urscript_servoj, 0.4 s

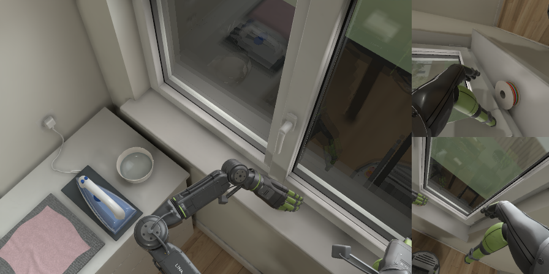R joints 166 -9 -97 32 -56 115 -133, 292 47 1512, 0 0 -100, 100 0 0, 96, tips 15 -12 123, 21 106 124, 4 106 125, -13 107 122, -28 104 102. L joints -29 98 33 101 138 -57 -109, 462 352 1077, 62 -11 -78, 16 99 -1, 96, tips 15 12 123, 21 -106 124, 4 -106 125, -13 -107 122, -28 -104 102. Torso joints 425. Camera -80 163 2450, 35 33 -88, 65 -76 -2
servoj([2.9053, -0.1575, -1.6943, 0.5641, -0.9851, 2.0098, -2.3271]) # right
rq_move(0) # right
set_thumb([0.015, -0.012, 0.123]) # right
set_index([0.021, 0.106, 0.124]) # right
set_middle([0.004, 0.106, 0.125]) # right
set_ring([-0.013, 0.107, 0.122]) # right
set_little([-0.028, 0.104, 0.102]) # right
servoj([-0.5129, 1.7147, 0.5844, 1.7679, 2.4106, -0.9977, -1.8962]) # left
rq_move(0) # left
set_thumb([0.015, 0.012, 0.123]) # left
set_index([0.021, -0.106, 0.124]) # left
set_middle([0.004, -0.106, 0.125]) # left
set_ring([-0.013, -0.107, 0.122]) # left
set_little([-0.028, -0.104, 0.102]) # left
set_torso([0.425])

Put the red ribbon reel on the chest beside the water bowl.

servoj([-0.5303, 1.7209, 0.5835, 1.7568, 2.4285, -0.9943, -1.9367]) # left
